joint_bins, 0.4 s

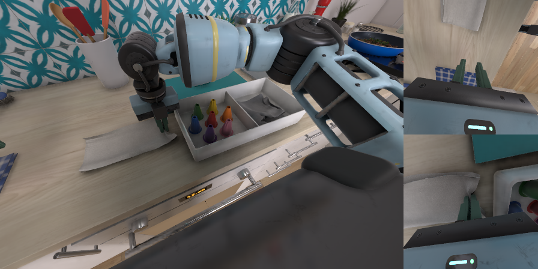R joints 132 18 -95 92 -80 87 -110, 512 -35 913, 0 2 -100, 6 -100 -2, 3. L joints 143 51 -86 108 109 -105 -31, 462 255 1038, 0 1 -100, -100 1 0, 24. Torso joints 341. Base. Head -24 52. Camera 204 -31 1234, 57 -25 -78, -41 -91 0

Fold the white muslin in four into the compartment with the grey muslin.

138 131 140 125 141 140 124 0 128 128 128 128 128 128 128 56 128 128 128 128 128 128
